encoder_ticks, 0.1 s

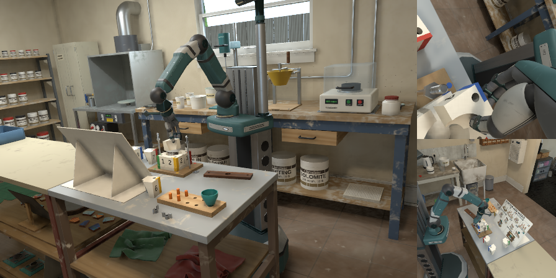R joints -10 24 109 72 150, 446 74 948, 8 32 -94, -79 -55 -25, 23, tips 15 27 124, 24 68 126, 7 63 125. Torso joints 612. Base. Camera 1182 1421 1346, -55 -79 -26, -81 59 -8
1932,2322,3285,2871,3750,23,15,27,124,24,68,126,7,63,125,612,0,0,2048

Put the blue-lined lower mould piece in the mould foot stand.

1931,2329,3287,2860,3751,8,18,54,115,22,53,122,6,51,120,612,0,0,2048
